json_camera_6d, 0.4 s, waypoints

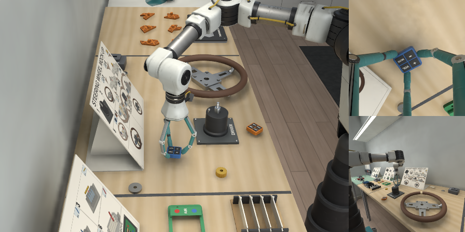R -2 114 1427, -2 82 58, 39 54 -75, 46, tips 0 -28 199, 25 15 199, -26 16 200. Base. Camera 957, 2 -82 -58
{"arm": {"position": [-0.002, 0.114, 1.427], "rotation": [0.919, -0.209, 0.333, 0.392, 0.537, -0.747], "gripper": 0.046, "thumb": [0.000, -0.028, 0.199], "index": [0.025, 0.015, 0.199], "middle": [-0.026, 0.016, 0.200]}, "base": [0.000, 0.000, 0.000]}

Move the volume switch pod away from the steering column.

{"arm": {"position": [-0.020, 0.141, 1.419], "rotation": [0.920, -0.208, 0.332, 0.391, 0.536, -0.748], "gripper": 0.031, "thumb": [0.000, -0.016, 0.196], "index": [0.011, 0.006, 0.195], "middle": [-0.011, 0.006, 0.195]}, "base": [0.000, 0.000, 0.000]}
